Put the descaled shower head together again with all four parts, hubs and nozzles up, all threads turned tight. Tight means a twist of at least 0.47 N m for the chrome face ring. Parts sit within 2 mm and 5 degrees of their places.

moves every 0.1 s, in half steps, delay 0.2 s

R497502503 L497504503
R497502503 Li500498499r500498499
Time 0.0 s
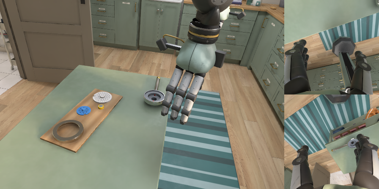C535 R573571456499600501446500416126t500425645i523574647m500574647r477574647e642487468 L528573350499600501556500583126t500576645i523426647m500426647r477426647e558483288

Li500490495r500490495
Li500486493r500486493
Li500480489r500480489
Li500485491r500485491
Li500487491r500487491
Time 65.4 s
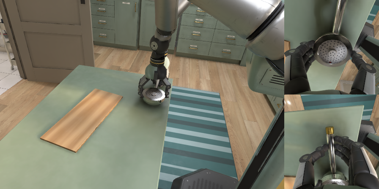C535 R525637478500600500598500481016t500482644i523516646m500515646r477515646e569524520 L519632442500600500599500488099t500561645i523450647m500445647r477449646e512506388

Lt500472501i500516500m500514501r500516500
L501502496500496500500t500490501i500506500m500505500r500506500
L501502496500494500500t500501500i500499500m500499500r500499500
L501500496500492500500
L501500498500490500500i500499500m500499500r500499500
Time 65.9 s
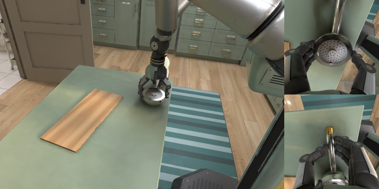C535 R525637478500600500598500481016t500482644i523515646m500515646r477515646e569524520 L518632442500600500599500489101t500563644i523450647m500444647r477449646e512506388

L501502498500492500500t500500501i500499500m500499500r500499500
L501502498500488500500t500502500i500497500m500497500r500497500
L500500497500470500500t500504500i500491500m500494500r500492500
L501500496502448501500t500505500i500486500m500491500r500489500
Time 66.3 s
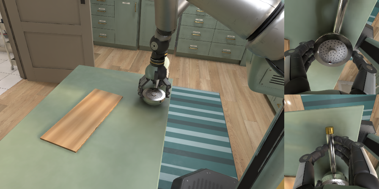C535 R525637478500600500598500481016t500482644i523515646m500515646r477515646e569524520 L518632441500600500600500495104t500565644i523448646m500443647r477447646e511507388

L501502496502420501500t500502500i500490500m500494500
L503502497502396501500t500499501i500495500
L503502497500386503500m500501500
L503500497500384503500t500498500i500501500
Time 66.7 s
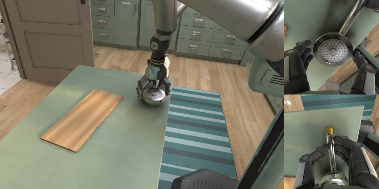C535 R525637478500600500598500481016t500482644i523515646m500515646r477515646e569524520 L518632441500600500591500542116t500569644i523435647m500435647r477437647e508511384

L504500495502382501500
Ri500483493 L504502495503382503500t500499500
L504502495502382501500
L504502498502382501500
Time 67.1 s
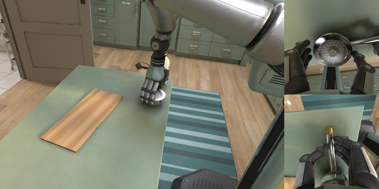C535 R525637478500600500598500481016t500482644i523515646m500515646r477515646e569524520 L519632441500600500526500596112t500566645i523436647m500436647r477436646e503519380

L503502500500384503500e492524493
L504502498500382503500
L504500498502384501500
L503500500502384501500
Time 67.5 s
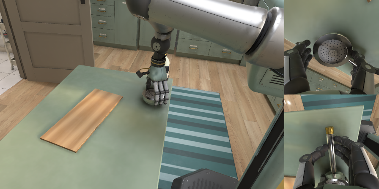C535 R525637478500600500598500481016t500482644i523515646m500515646r477515646e569524520 L519632441500600500442500581112t500566645i523436647m500436647r477436646e501526378

L503502500502384501500e500500500
L503502500502382501500
L503500500500382503500e503490505
L503502500502382501500e502492501
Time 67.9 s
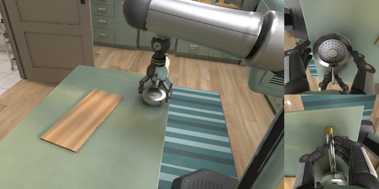C535 R525637478500600500598500481016t500482644i523515646m500515646r477515646e569524520 L519632441500600500400500507112t500566645i523436647m500436647r477436646e500530377

L502500501503382503500e503488503
L500502500502382501500
L497500500502382501500e502492501
L498502499502386501500
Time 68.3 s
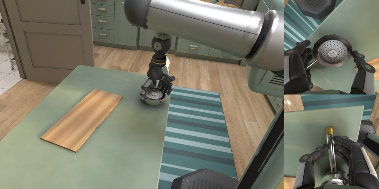C535 R525637478500600500598500481016t500482644i523515646m500515646r477515646e569524520 L520632442500600500432500427112t500566645i523436647m500436647r477436646e500530378

L500500500502408501500e502492501
L501502498502434501500e503484503
L500500497500466500500
L501500496500488500500
